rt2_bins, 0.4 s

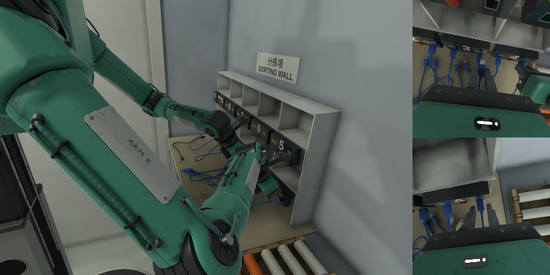R 641 -162 112, 52 -4 -86, -8 -100 0, 26. L 612 -17 171, 57 -4 -82, -7 -100 0, 15. Base. Camera 216 -633 605, 33 85 -42, 93 -36 1

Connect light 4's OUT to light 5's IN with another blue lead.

0 83 129 148 128 128 128 195 128 128 131 128 128 128 255 128 128 128
